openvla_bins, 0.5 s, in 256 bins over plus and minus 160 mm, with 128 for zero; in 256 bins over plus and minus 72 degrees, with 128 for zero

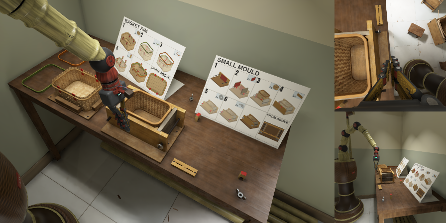R -164 52 912, 16 79 59, -53 58 -62, 2. Base. Camera 869, 6 -66 -75

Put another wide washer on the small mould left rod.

46 107 174 131 128 123 0 128 128 128
